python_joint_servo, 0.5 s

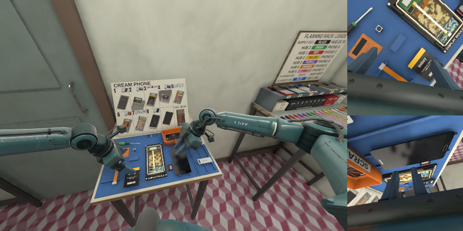R joints 73 48 -85 103 -79 58 -44, 449 -94 49, -1 57 -82, -100 -2 0, 25. L joints 103 47 -121 116 87 -45 4, 434 127 44, 17 -34 -92, -89 -45 0, 110. Torso joints 389. Base. Camera 116 -16 482, 80 -14 -58, -18 -98 0
right.servo_j([1.275, 0.837, -1.481, 1.793, -1.378, 1.014, -0.774])
right.gripper.move(0.025)
left.servo_j([1.796, 0.822, -2.104, 2.019, 1.527, -0.783, 0.070])
left.gripper.move(0.110)
torso.move(0.389)
base.move(0.000, 0.000, 0.000)

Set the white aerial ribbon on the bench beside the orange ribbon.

right.servo_j([1.277, 0.838, -1.479, 1.794, -1.376, 1.016, -0.772])
left.servo_j([1.778, 0.421, -2.029, 1.766, 1.573, -1.063, 0.889])
torso.move(0.387)
